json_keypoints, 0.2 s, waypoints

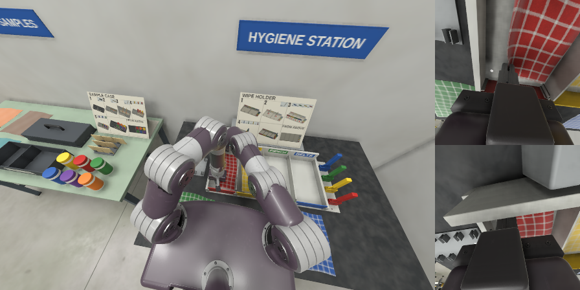R 533 66 24, -1 -1 -100, 0 -100 1, 3. L 337 63 24, 0 0 -100, 0 -100 0, 3. Base. Camera 15 12 865, 57 9 -82, 16 -99 0
{"right": {"points": [533.7, 66.6, 144.1, 532.8, 76.9, 24.0, 532.9, 54.1, 24.2]}, "left": {"points": [336.9, 62.5, 143.9, 336.5, 51.2, 23.9, 336.6, 74.0, 23.9]}, "base": [0.0, 0.0, 0.000]}

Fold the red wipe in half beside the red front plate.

{"right": {"points": [534.2, 68.7, 142.0, 533.6, 80.5, 21.9, 533.7, 55.3, 22.0]}, "left": {"points": [336.7, 65.0, 142.0, 336.2, 52.0, 22.1, 336.3, 77.6, 22.0]}}
